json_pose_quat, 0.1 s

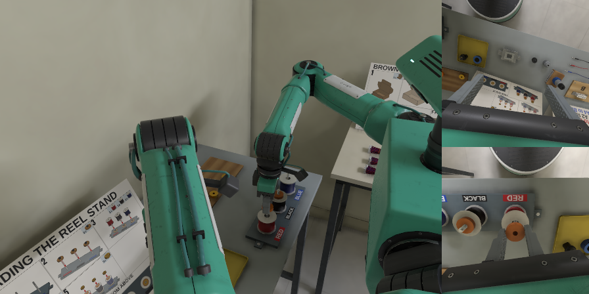R 414 -127 914, 0 1 -100, -8 100 1, 32. L 464 286 1168, 0 0 -100, 0 100 0, 110. Base. Camera 228 643 1644, 33 -77 -55, -93 -37 -3
{"right": {"position": [0.414, -0.127, 0.914], "rotation": [0.002, -0.041, 0.999, 0.005], "gripper": 0.032}, "left": {"position": [0.464, 0.286, 1.168], "rotation": [0.001, 0.000, -1.000, 0.000], "gripper": 0.110}, "base": [0.000, 0.000, 0.000]}

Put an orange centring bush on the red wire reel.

{"right": {"position": [0.414, -0.127, 0.911], "gripper": 0.020}, "left": {"rotation": [0.000, 0.000, -1.000, 0.000]}}
